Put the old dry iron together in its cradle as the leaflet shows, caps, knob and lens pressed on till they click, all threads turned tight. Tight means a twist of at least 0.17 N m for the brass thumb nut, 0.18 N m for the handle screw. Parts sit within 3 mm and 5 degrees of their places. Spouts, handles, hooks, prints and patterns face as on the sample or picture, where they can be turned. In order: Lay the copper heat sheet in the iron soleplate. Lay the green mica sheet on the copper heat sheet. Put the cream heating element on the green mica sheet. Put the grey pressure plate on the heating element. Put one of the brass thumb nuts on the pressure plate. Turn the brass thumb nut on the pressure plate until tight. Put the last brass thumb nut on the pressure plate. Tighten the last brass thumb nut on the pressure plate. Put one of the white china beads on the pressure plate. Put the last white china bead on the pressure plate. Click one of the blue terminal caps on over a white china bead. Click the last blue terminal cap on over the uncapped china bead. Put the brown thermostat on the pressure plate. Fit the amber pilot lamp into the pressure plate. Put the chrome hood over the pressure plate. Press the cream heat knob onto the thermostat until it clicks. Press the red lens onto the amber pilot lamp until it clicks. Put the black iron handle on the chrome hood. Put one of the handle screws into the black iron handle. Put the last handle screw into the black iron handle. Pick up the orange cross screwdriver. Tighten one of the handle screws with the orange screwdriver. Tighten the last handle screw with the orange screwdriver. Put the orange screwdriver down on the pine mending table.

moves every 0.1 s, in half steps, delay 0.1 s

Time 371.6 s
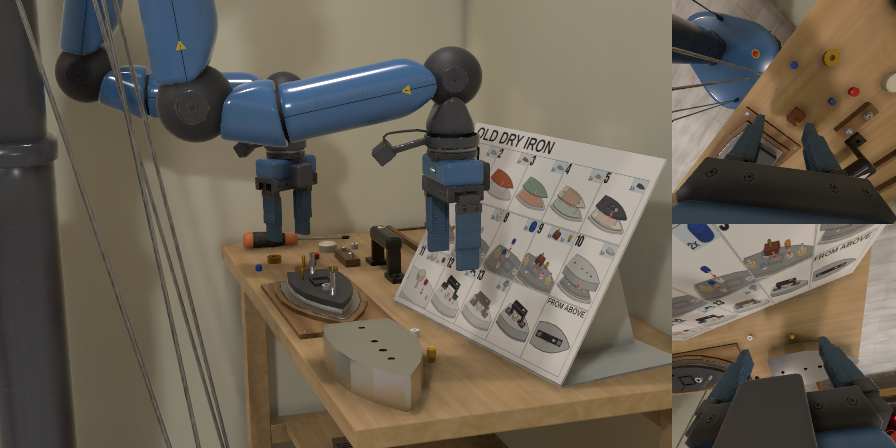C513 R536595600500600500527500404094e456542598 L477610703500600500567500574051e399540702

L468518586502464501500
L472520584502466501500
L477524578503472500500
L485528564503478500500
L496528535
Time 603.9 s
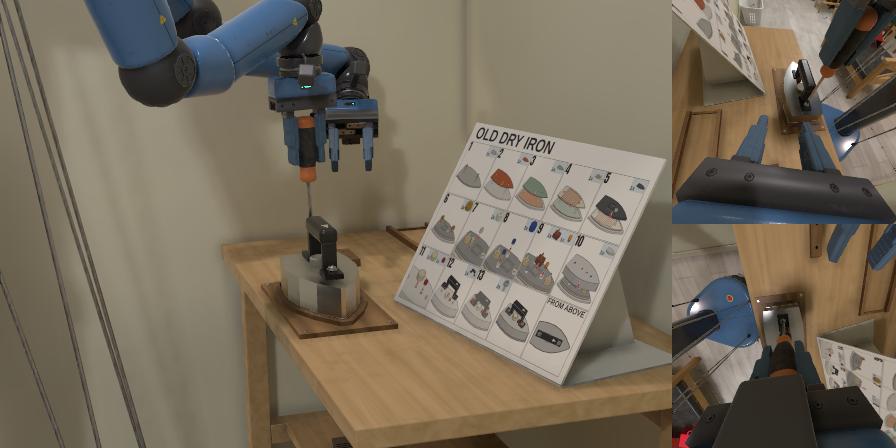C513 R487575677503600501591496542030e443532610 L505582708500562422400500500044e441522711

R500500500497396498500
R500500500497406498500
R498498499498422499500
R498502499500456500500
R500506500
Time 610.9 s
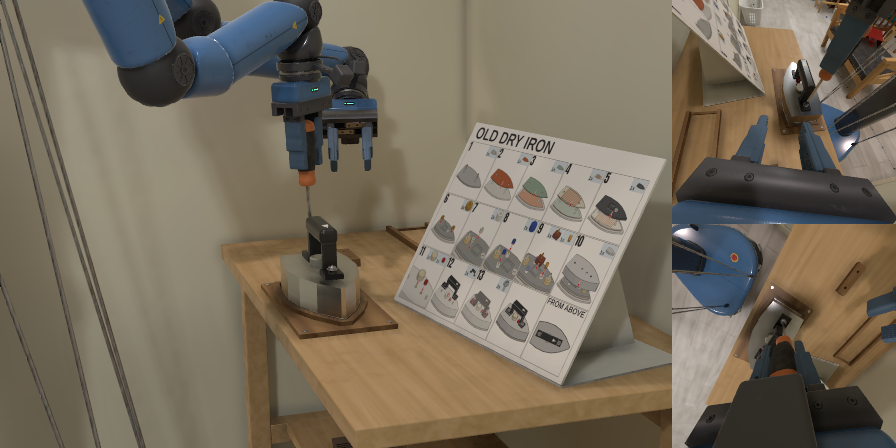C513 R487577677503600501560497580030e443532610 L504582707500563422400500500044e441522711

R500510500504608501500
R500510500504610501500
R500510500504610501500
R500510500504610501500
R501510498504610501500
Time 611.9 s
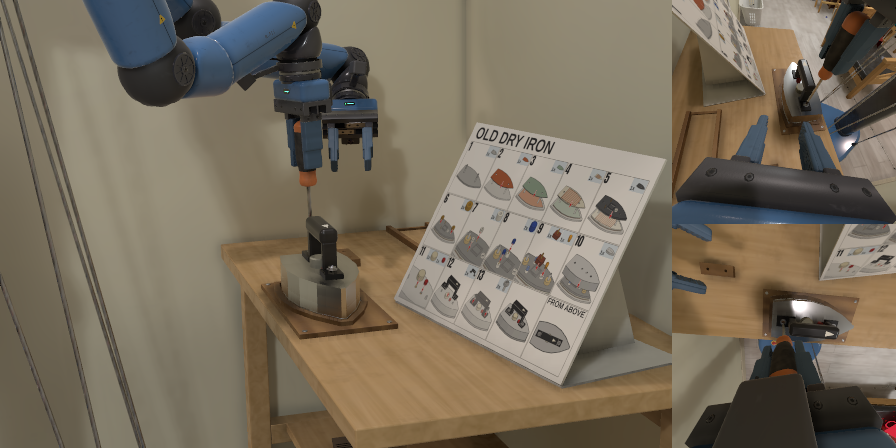C513 R487577677504600500543498410030e443532610 L504582708500563422400500500044e441522711

R500512500504610501500
R500512500504610501500
R500512500504610501500
R500512500504610501500
R500512500504610501500
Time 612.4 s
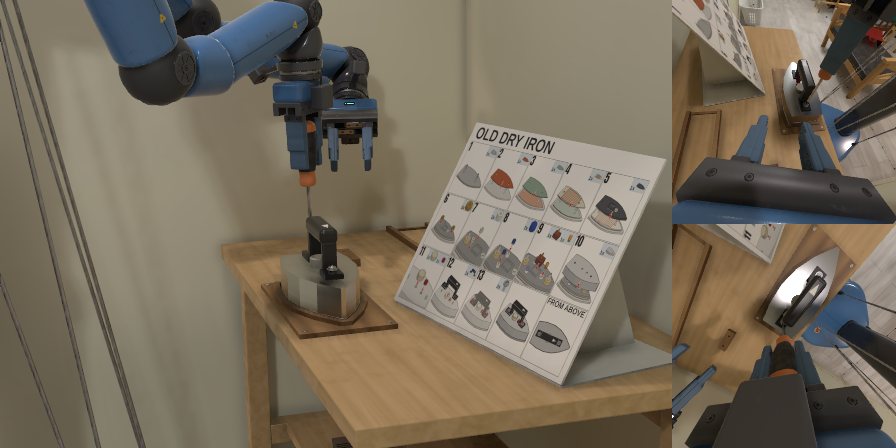C513 R487577677503600499444501417030e443532611 L504582707500563422400500500044e441522711

R500512500504608501500
R500512500504608501500
R500512500504608501500
R500512500504596501500
R500512500504578501500
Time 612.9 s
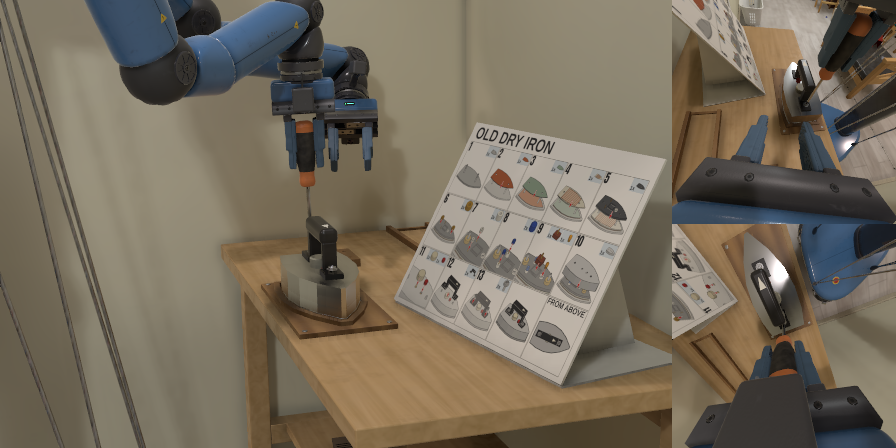C513 R487577677502600500400502503030e444532611 L504582707500563422400500500044e441522711

R500512500503546500500
R500512500503518500500
hold
hold
R500500500500494500500
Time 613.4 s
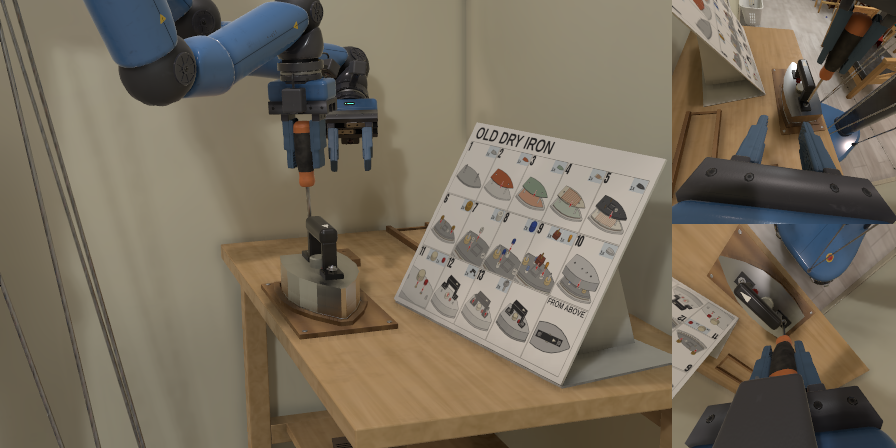C513 R487577677503600500405502531030e443532610 L504582707500563422400500500044e441522711

R500492500500484500500
R500490500500460500500
R500494500498436499500
R498498499497414500500
R498498499497398500500
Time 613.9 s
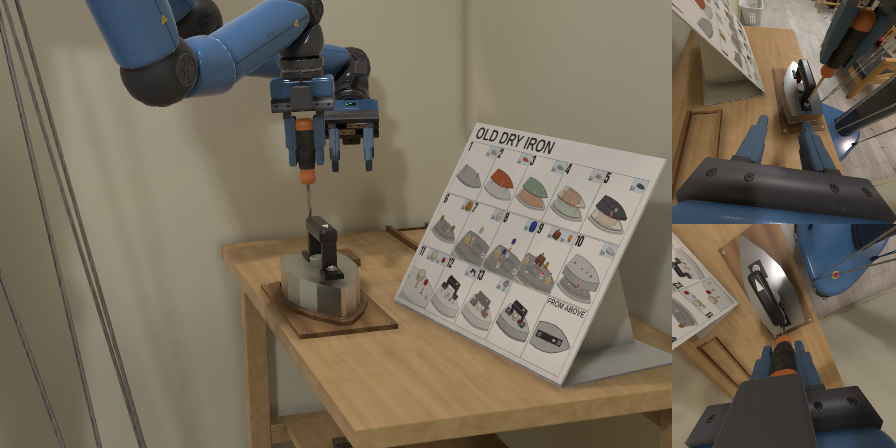C513 R487576677503600500400503494030e443532610 L505582708500562422400500500044e441522711

R500498500497394498500
R500500500497392498500
R500500500496392499500
R500500500497392500500
R500498500497392500500
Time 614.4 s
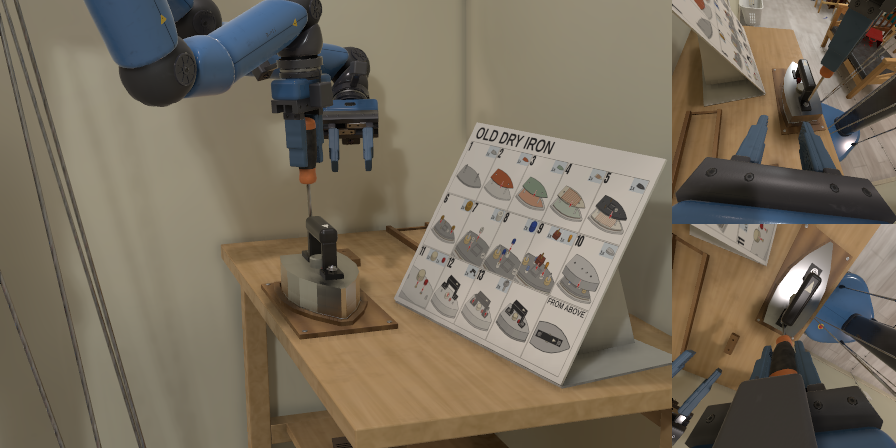C513 R487576677503600500454502411030e443532610 L505582708500562422400500500044e441522711

R498498499496394499500
R500500500497394498500
R500500500497392498500
R500500500496392499500
R500498500496392499500
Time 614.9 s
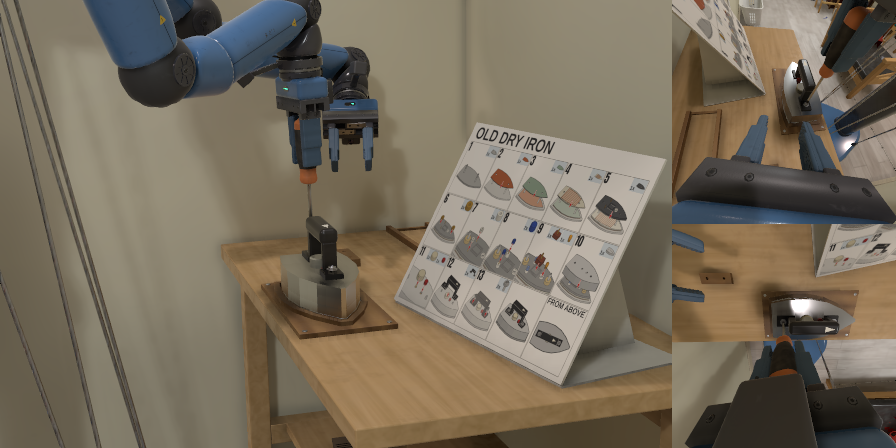C513 R487576677504600501560498420030e443532610 L505582708500562422400500500044e441522711

R500498500497392500500
R498500499497392500500
R498500499497392498500
R500498500497392498500
R500498500496392499500
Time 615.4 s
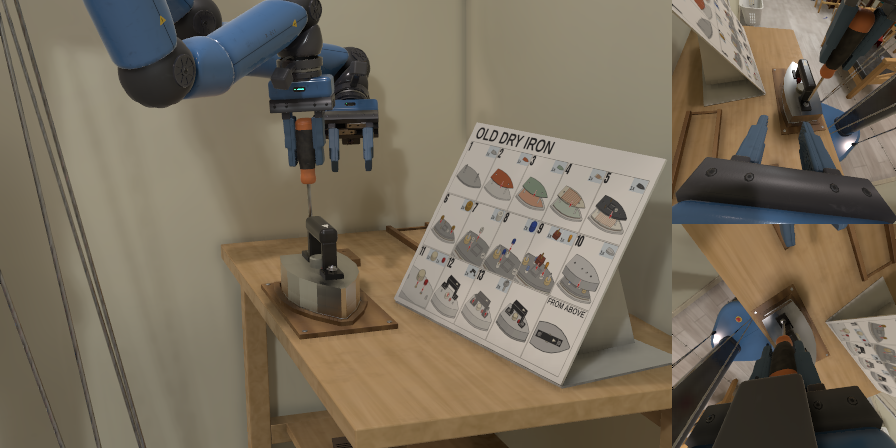C513 R487576677504600501599496511030e443532610 L505582708500562422400500500044e441522711

R500498500496392499500
R500500500498392499500
R498500499498394499500
R498500499497406498500
R500498500498424499500
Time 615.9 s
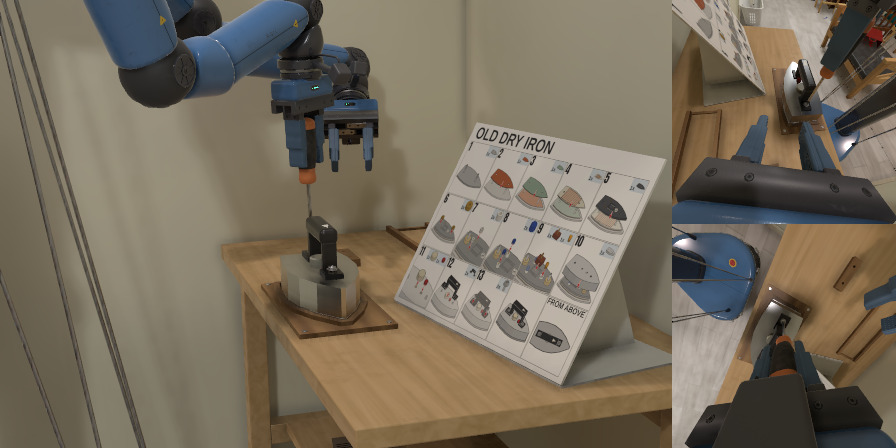C513 R487576677503600502552497585030e443532609 L505582708500562422400500500044e441522711

R500502500497456500500
R500506500
R500510500500504500500
R500512500503516500500
R498510499503540500500
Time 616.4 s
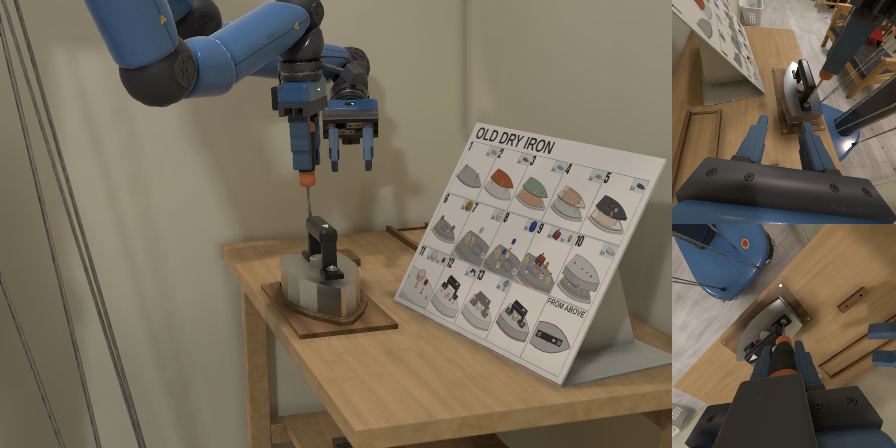C513 R487577677502600501532498595030e443532610 L504582708500562422400500500044e441522711

R500510500503566500500
R500512500503588502500
R502512501503602502500
R500512500504608501500
R500512500504610501500
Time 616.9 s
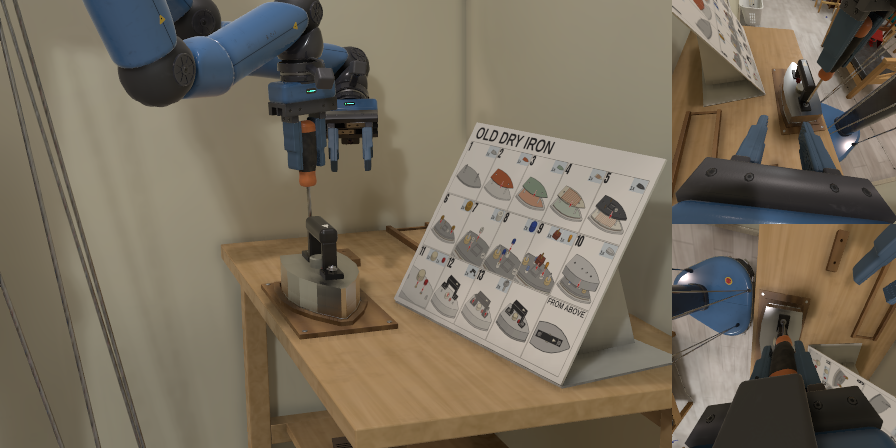C513 R487577677503600501586497550030e443532610 L504582707500563422400500500044e441522711

R500512500504610501500
R500512500504610501500
R500512500504610501500
R500512500504610501500
R500512500504610501500
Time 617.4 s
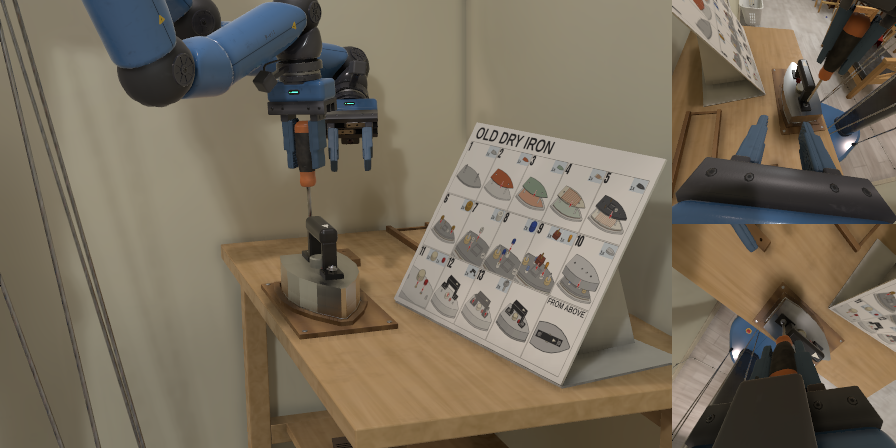C513 R487577677504600500582497442030e443532610 L504582708500563422400500500044e441522711

R501512498504610501500
R501512498504610501500
R500512500504610501500
R500512500504610501500
R500512500504608501500
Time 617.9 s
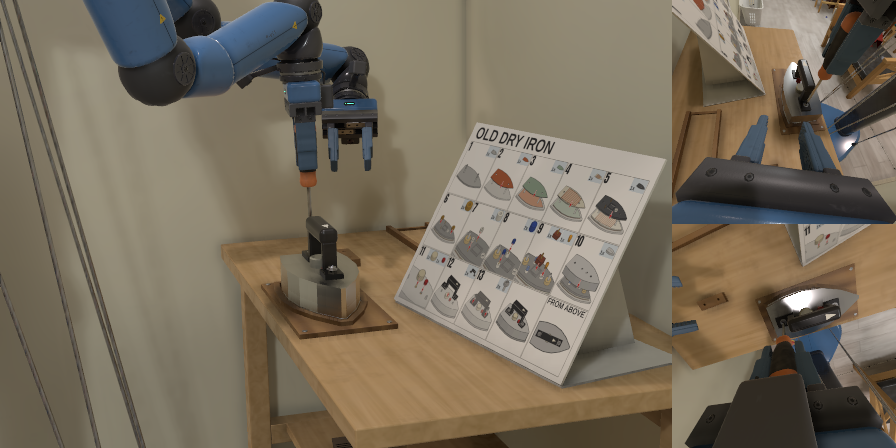C513 R487577677504600500502500400030e443532610 L504582708500563422400500500044e441522711

R500512500504610501500
R500512500504610501500
R500512500504610501500
R500512500504610501500
R500512500504610501500
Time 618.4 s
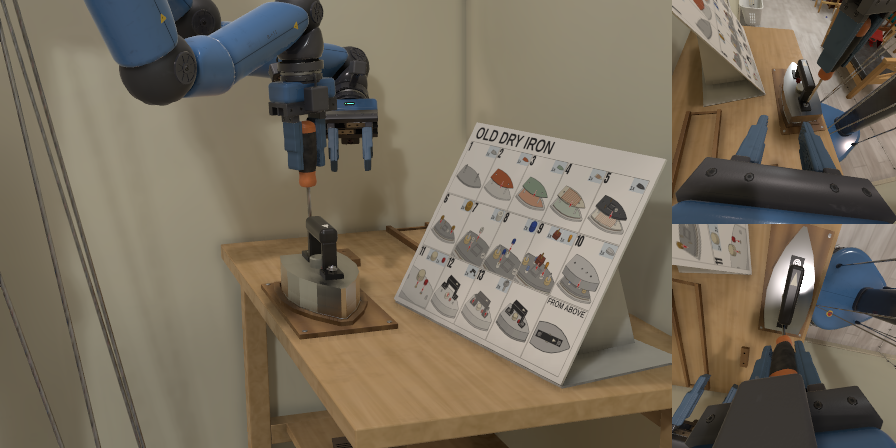C513 R487577677503600500416502446030e443532611 L504582708500563422400500500044e441522711

R500512500504608501500
R500512500504596501500
R500512500504578501500
R500512500503546500500
hold
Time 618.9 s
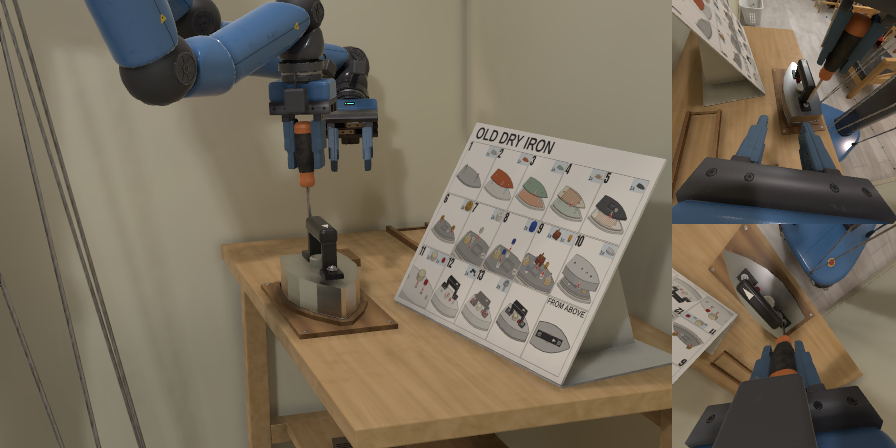C513 R487577677502600500405502530030e443532610 L504582707500563422400500500044e441522711

hold
hold
R500502500500496500500
R500494500500486500500
R500492500500462500500
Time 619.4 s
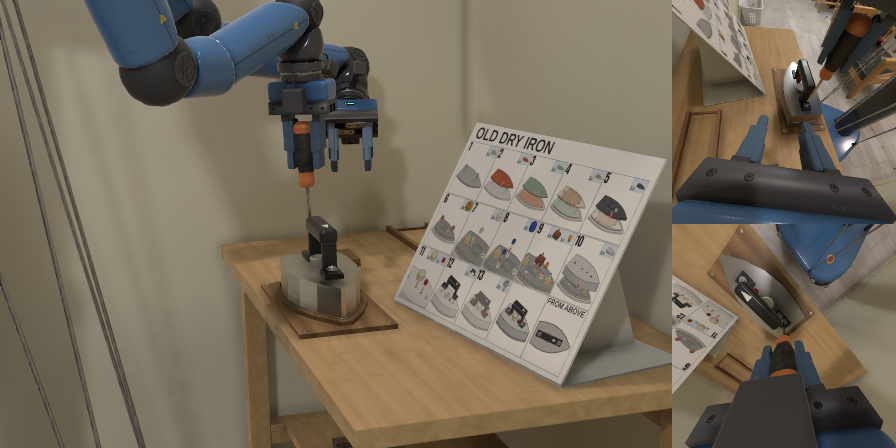C513 R487577677502600500404502528030e443532610 L504582708500562422400500500044e441522711

R500494500500434500500
R498496499498412499500
R498498499496400499500
R498500499496394499500
R500500500497392500500
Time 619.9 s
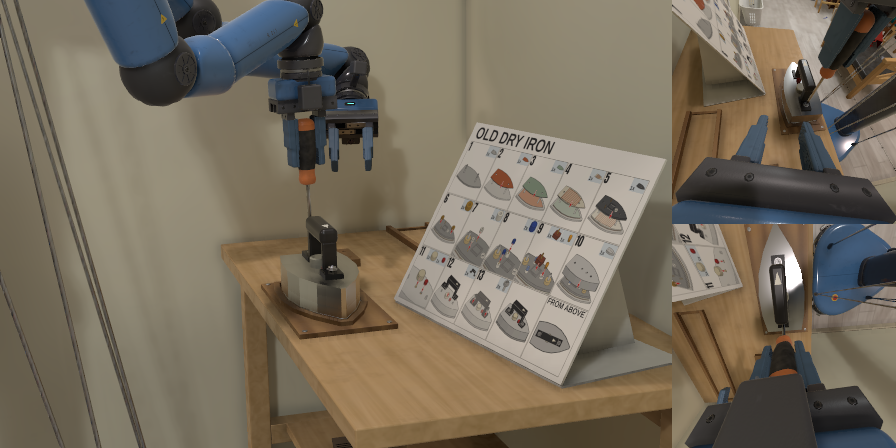C513 R487576676503600500411502455030e443532610 L504582708500562422400500500044e441522711

R502498501498392499500
R500498500497392498500
R498500499496392499500
R498500499496392499500
R500498500497392500500
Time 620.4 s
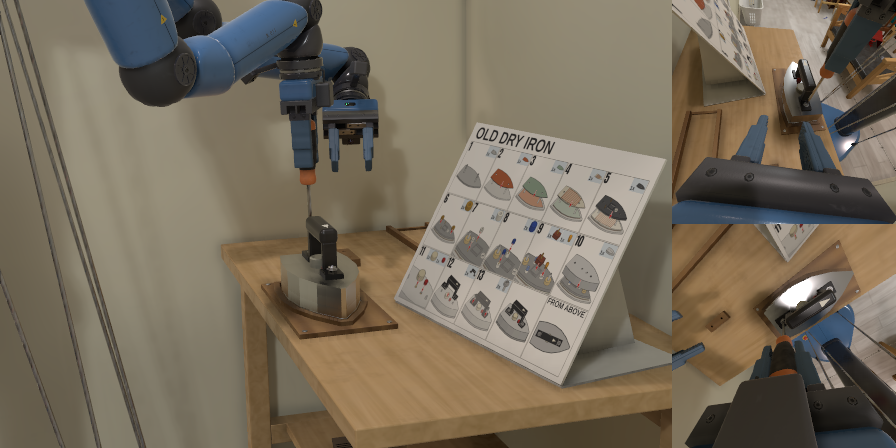C513 R487576677503600500493500400030e443532610 L505582708500562422400500500044e441522711

R500498500497392500500
R500500500497394498500
R500500500497394498500
R500500500496392499500
R500498500496392499500
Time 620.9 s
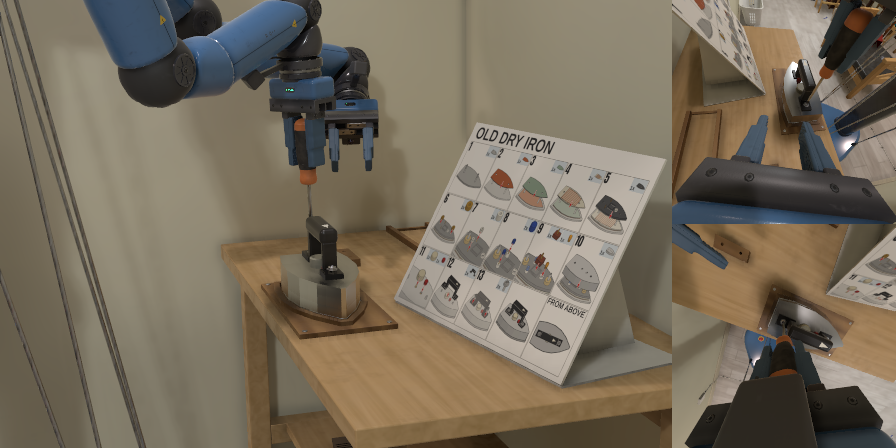C513 R487576677504600501582497443030e443532610 L505582708500562422400500500044e441522711

R498498499498392499500
R498500499498392499500
R500500500496392499500
R500498500496392499500
R500498500497392498500
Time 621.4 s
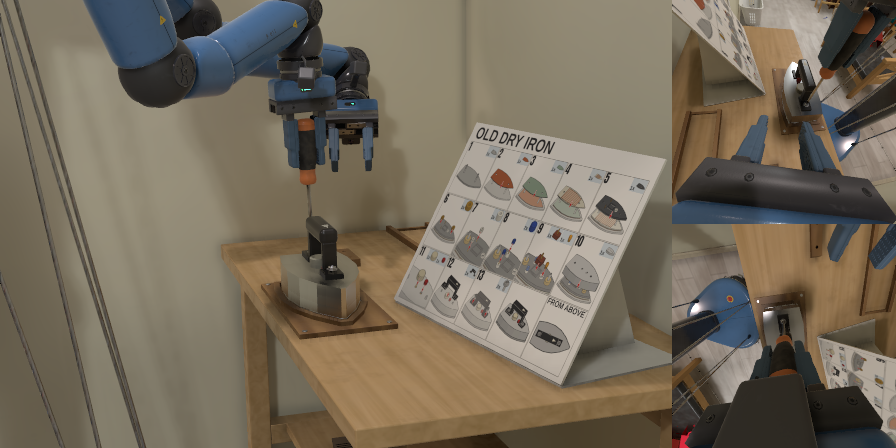C513 R487576677503600501591496541030e443532610 L505582708500562422400500500044e441522711

R498500499497394498500
R498500499497406500500
R500500500497424500500
R500502500498456499500
R500506500
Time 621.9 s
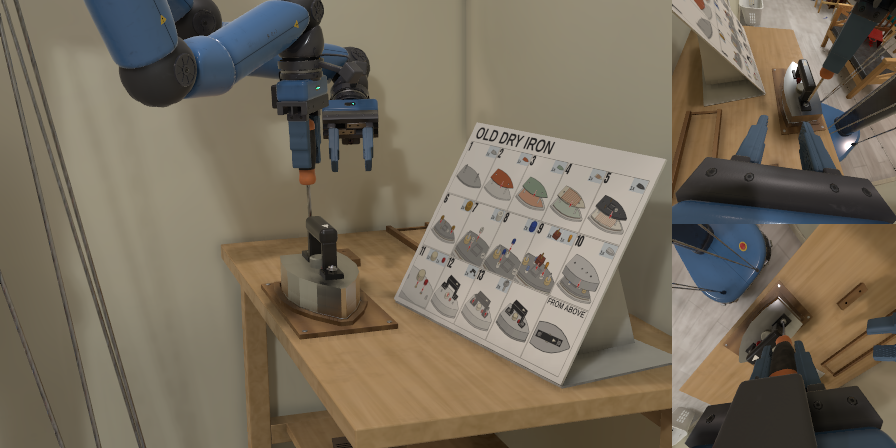C513 R487576677503600501529498596030e443532610 L505582708500562422400500500044e441522711

R498510499500504500500
R500512500503514500500
R500512500503536500500
R500512500503558500500
R502512501503576502500
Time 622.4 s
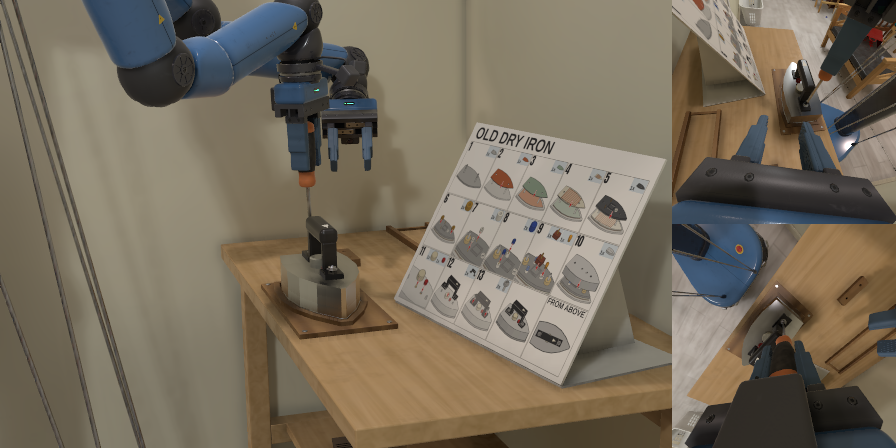C513 R487577677503600502550497586030e443532610 L504582707500563422400500500044e441522711

R502512501503588502500
R500512500504594501500
R500512500504596501500
R500512500504596501500
R500512500504596501500
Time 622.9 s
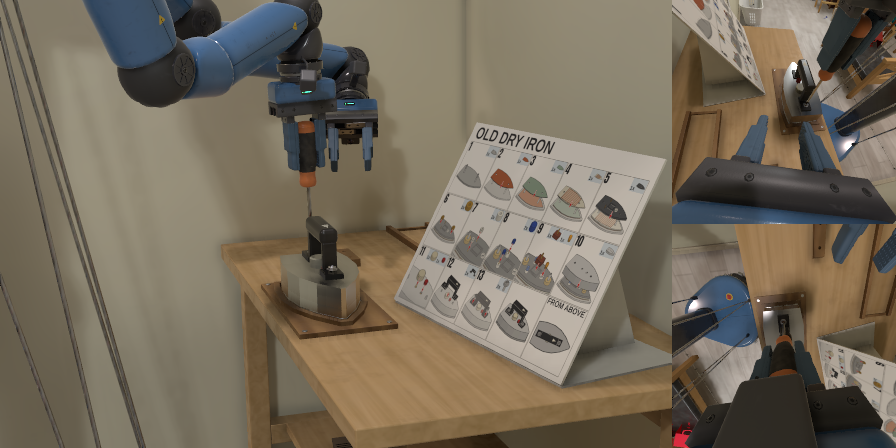C513 R487577677503600501597496526030e443532610 L504582707500563422400500500044e441522711

R500512500504594501500
R500512500504594501500
R500512500504596501500
R501512498504594501500
R500512500504582501500
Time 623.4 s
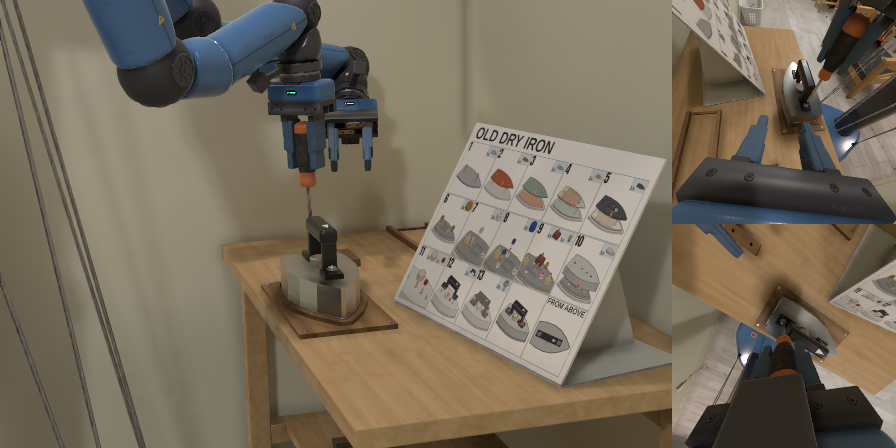C513 R487577677504600501581497441030e443532610 L504582708500563422400500500044e441522711

R500512500502568501500
R500512500502540501500
hold
hold
R500512500502534501500
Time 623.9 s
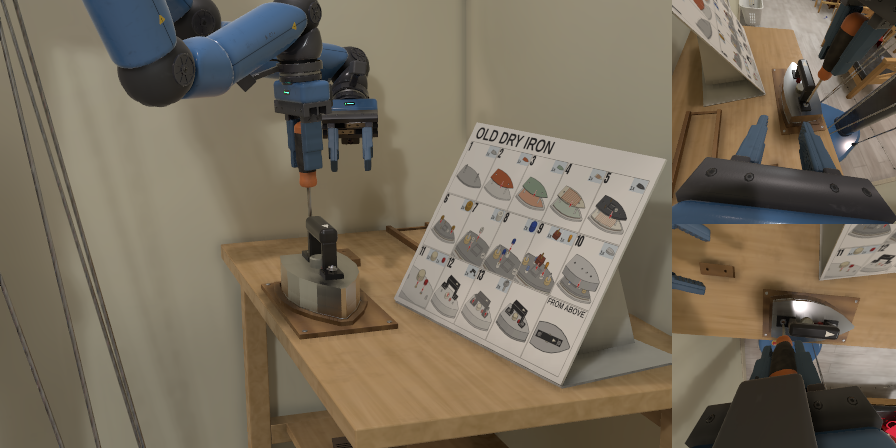C513 R487577677504600500551498414030e443532610 L504582708500563422400500500044e441522711

R500512500503566500500
R500512500503576500500
R501512498503572500500
R501512498502546501500
hold
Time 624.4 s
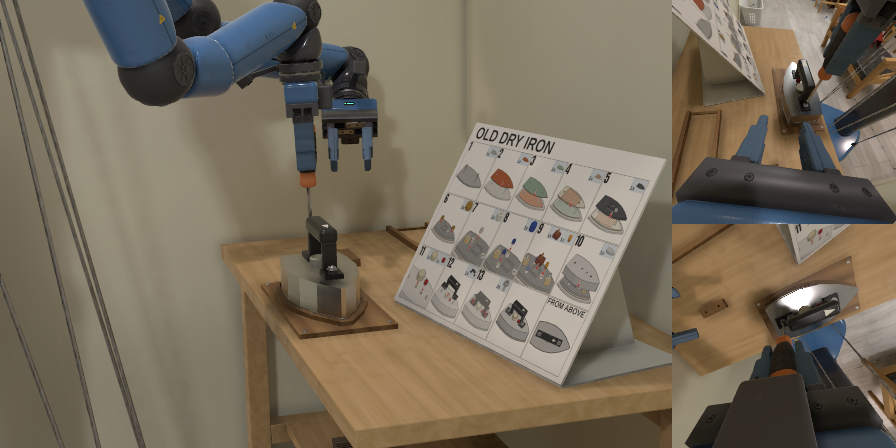C513 R487577677504600500500500400030e443532610 L504582708500563422400500500044e441522711

hold
R500512500503522500500
R500512500503542500500
R500512500503548500500
R500512500503546500500
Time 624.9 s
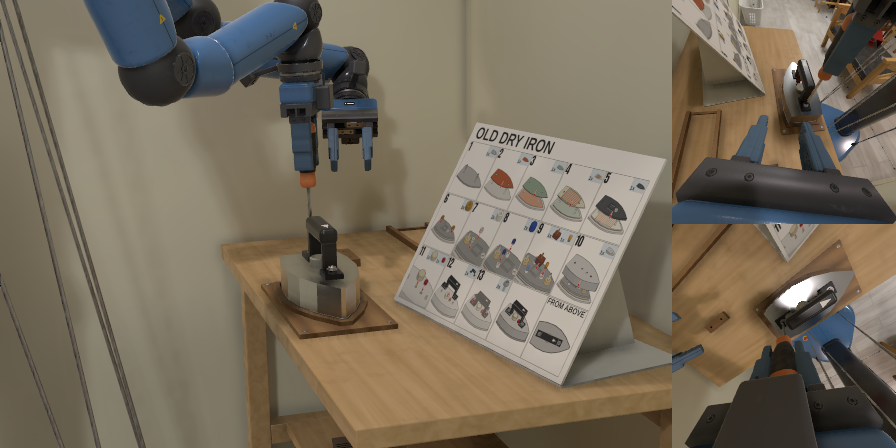C513 R487577677504600500478501402030e443532610 L504582707500563422400500500044e441522711

R500512500500530500500
R500512500500514500500
R501512498
hold
hold
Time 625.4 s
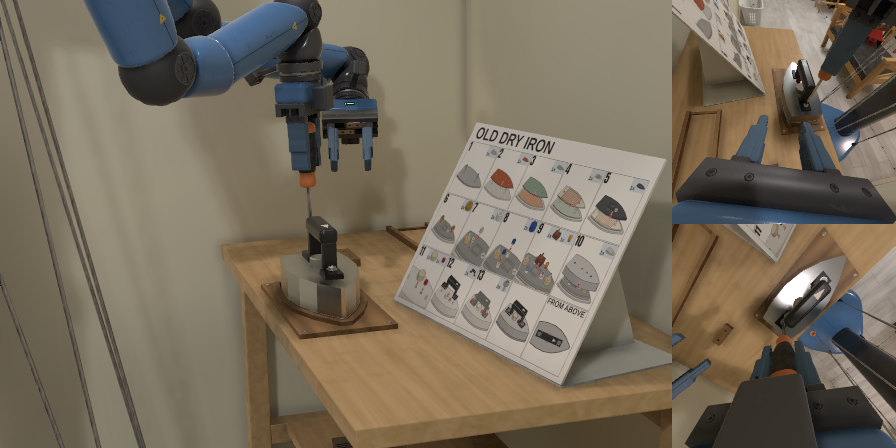C513 R487577677504600499463501407030e443532611 L504582708500563422400500500044e441522711

R501506498500498500500
R501500498500494500500
R500486500500494500500
R504474501
R521472505500498500500
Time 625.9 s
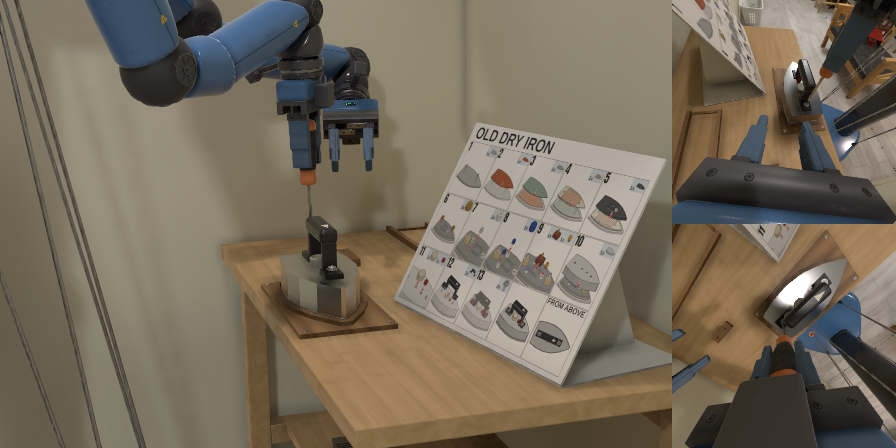C513 R488575677503600500467501406030e443532610 L505582708500562422400500500044e441522711

R539476501500496500500
R549486474500492500500
R550496442499490502500
R547500415500488503500
R541498404500488503500
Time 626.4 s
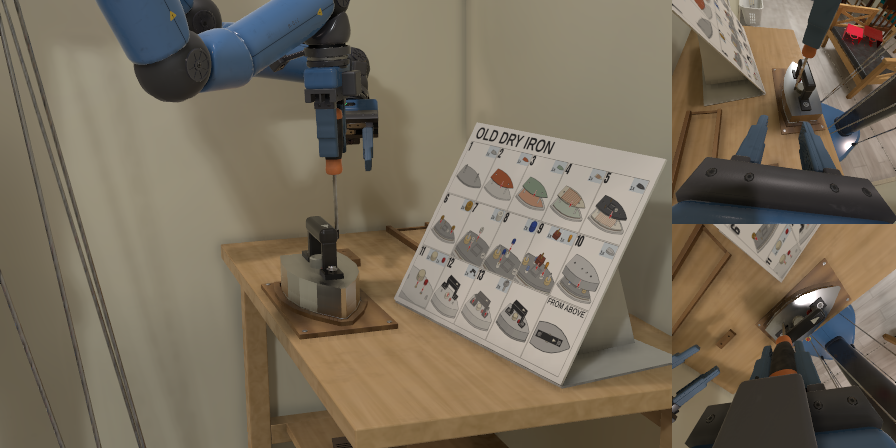C513 R500571666502600500474501403030e448532607 L505582708500562422400500500044e441522711

R527498403499488502500
R509500413497488500500
R481502441498492499500
R457504471500494500500
R461510489499496502500
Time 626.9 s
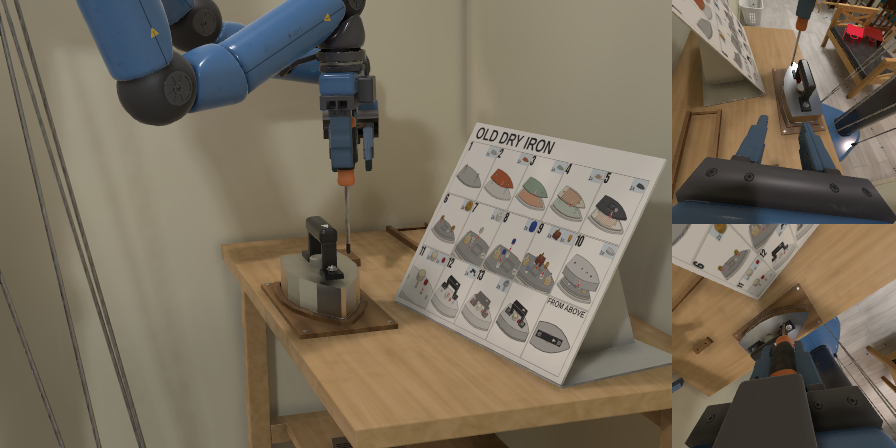C513 R501572647502600500483500402030e445536597 L505582707500562422400500500044e441522711

R477516498499494502500 L499500502
R492510501500468500500
R499504502500438500500
R500500500500416500500
R500498500500402500500
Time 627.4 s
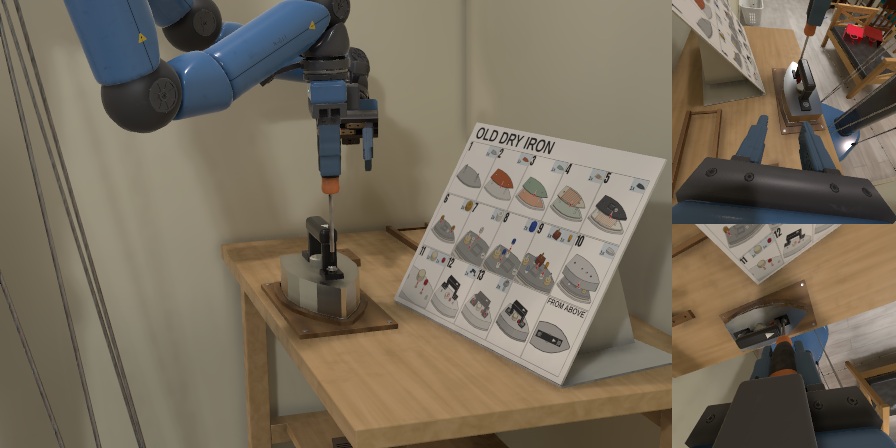C513 R497574647501600500517500401030e440538594 L505582708500562422400500500044e441522711

R500498500500398500500
R497498500498396499500
R497500500498396499500
R500500500500396500500
R500498500500394500500
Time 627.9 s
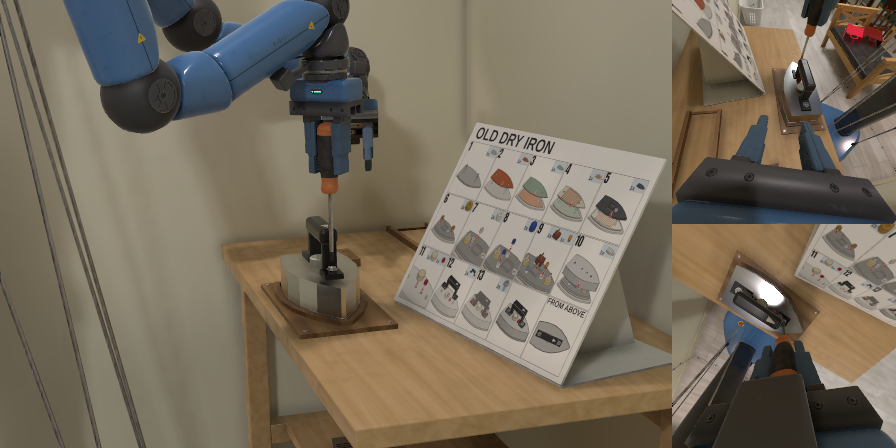C513 R496574647501600501595500469030e440538593 L504582708500562422400500500044e441522711

R500498500500394500500
R500500500500396500500
R500500500500396500500
R498498499500396500500
R498498499500394500500
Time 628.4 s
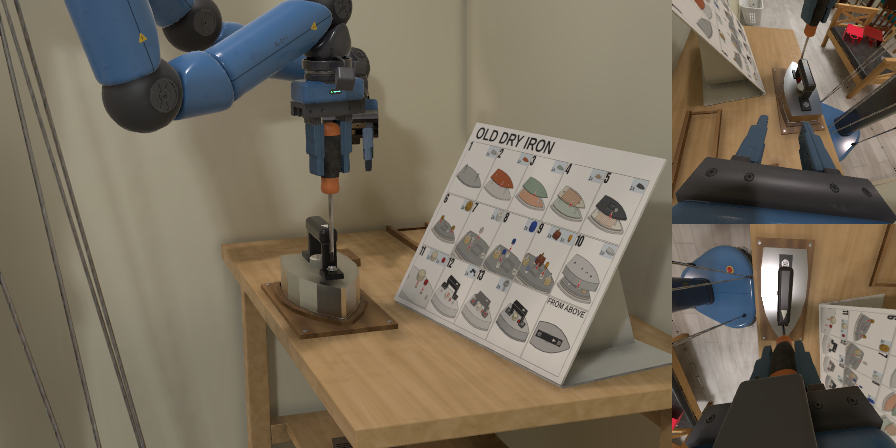C513 R497574647500600501583500555030e441538594 L505582708500562422400500500044e441522711

R500498500501394498500
R500500500501396498500
R498500499500396500500
R498498499500398500500
R500498500500410500500
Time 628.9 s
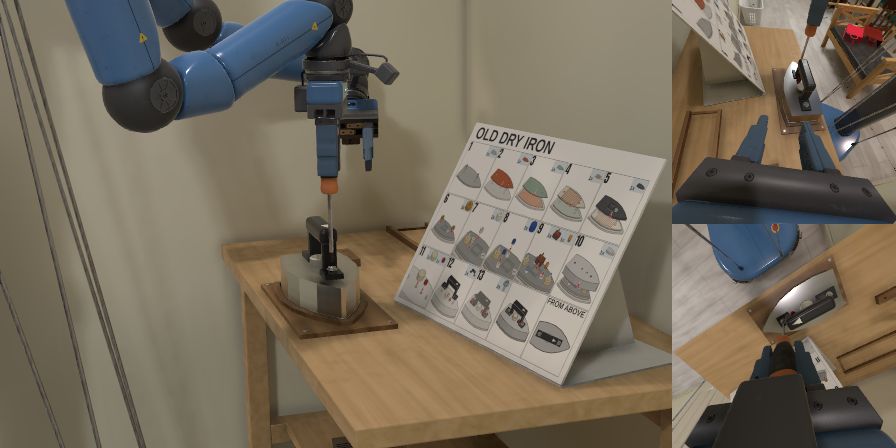C513 R496574646499600501498499600030e441538594 L505582708500562422400500500044e441522711

R500500500500426500500
R500500500500456500500
hold
hold
R498498499500500500500
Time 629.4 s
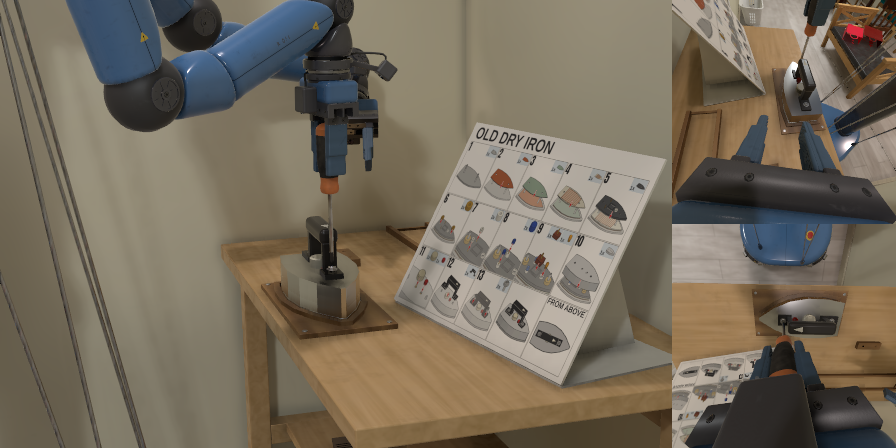C513 R496574646499600500455499589030e441538594 L505582708500562422400500500044e441522711

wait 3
R498502499
R497506500
R497508500
R498508499
R500508500
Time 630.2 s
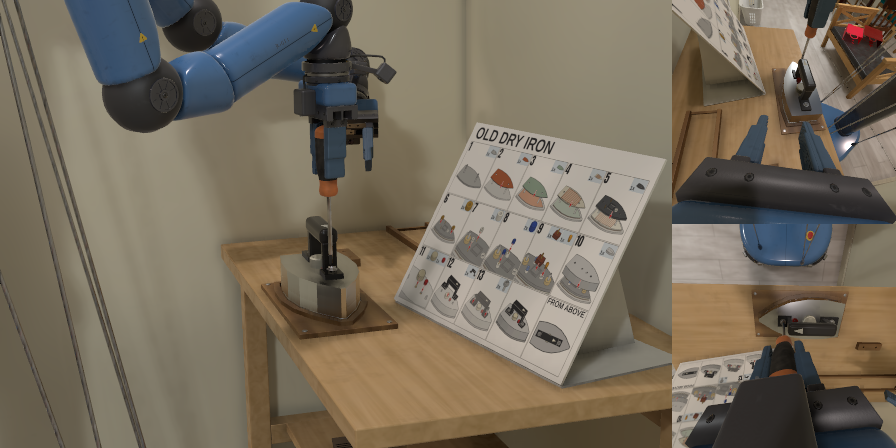C513 R496575646499600500455499589030e441538593 L505582708500562422400500500044e441522711

R500508500
R497510500
R497514500500504500500
R498514499502530501500
R500514500502560501500
